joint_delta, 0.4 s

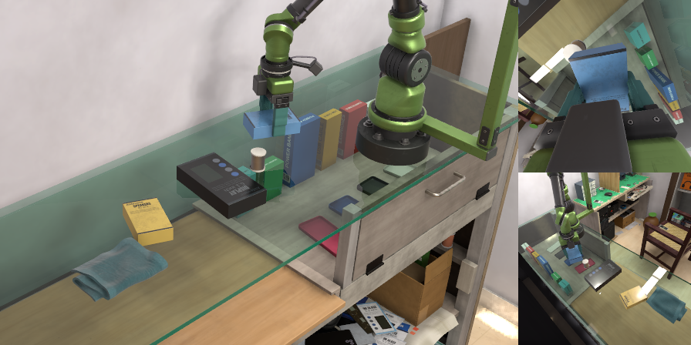R joints 7 9 -28 131 -7 48 -26, 244 -161 85, 0 0 -100, -43 -90 0, 68. Camera 1499 947 1014, -63 -57 -54, -70 72 6

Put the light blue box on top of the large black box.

R454558501426529528693497
